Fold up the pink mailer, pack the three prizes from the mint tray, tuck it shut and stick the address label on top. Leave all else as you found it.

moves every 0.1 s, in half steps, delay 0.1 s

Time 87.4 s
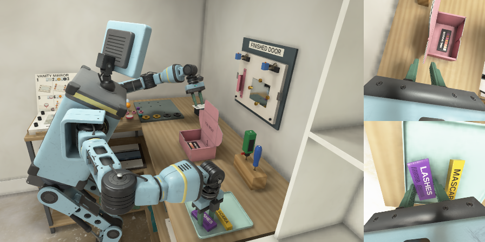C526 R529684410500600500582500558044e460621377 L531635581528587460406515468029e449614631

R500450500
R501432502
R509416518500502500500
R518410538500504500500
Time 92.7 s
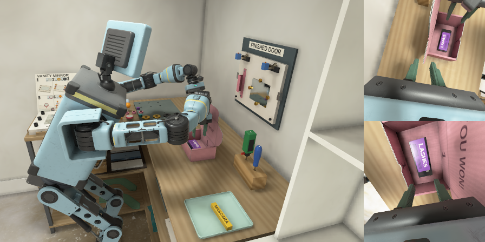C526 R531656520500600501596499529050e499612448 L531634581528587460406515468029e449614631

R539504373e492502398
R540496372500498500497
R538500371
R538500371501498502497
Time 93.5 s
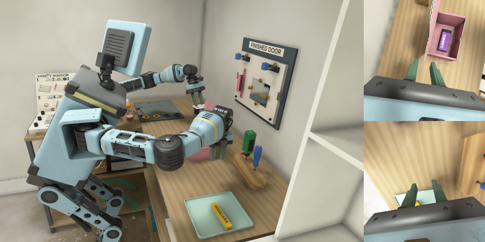C526 R546656468500600500595500532038e492613414 L531635581528587460406515468029e449614631

R506498378
R498502386498496501500
R492502390500496500500e462498444
R490508397500496500500e459498447
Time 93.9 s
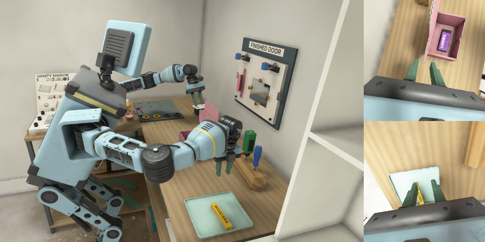C526 R547656441500600500593500536035e484614400 L531635581528587460406515468029e449614631

R489518406500496500500
R489536423
R493546441
R495552463498498501500
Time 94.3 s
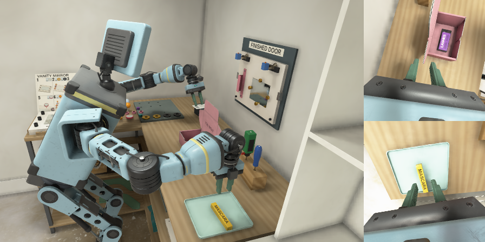C526 R545660421500600501592500538035e475615389 L531635581528587460406515468029e449614631

R498550482
R500532494
hold
hold
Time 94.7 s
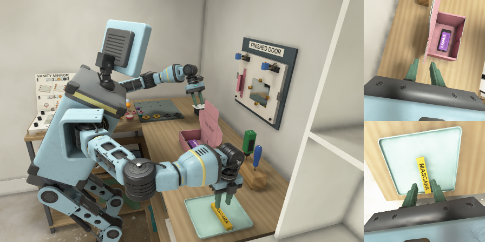C526 R544670415499600500592501539035e473619387 L531635581528587460406515468029e449614631

hold
hold
R501534502
R501564502500502500500
R500570500500502500500
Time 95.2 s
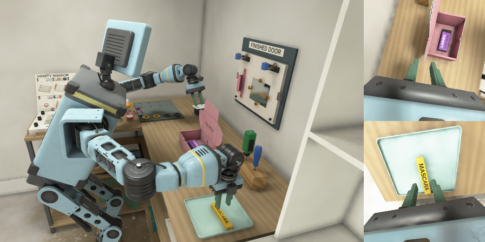C526 R544675416499600500592501539035e473621387 L531635581528587460406515468029e449614631

R500554500
R498532501
R500514500e500500500
Re502492499
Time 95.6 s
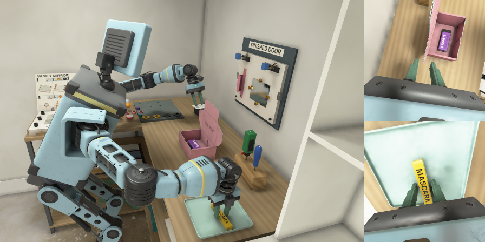C526 R544684416500600500592500538035e473624387 L531635581528587460406515468029e449614631

hold
hold
R500500500500500500497
hold
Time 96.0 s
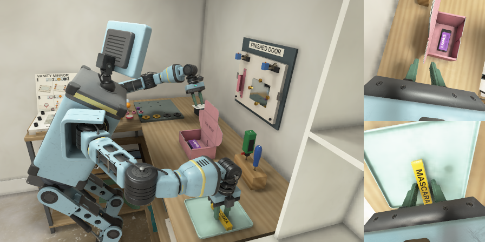C526 R544685416500600500593500538035e473623387 L531635581528587460406515468029e449614631

R500500500500500500497
hold
R500500500500500500497
hold
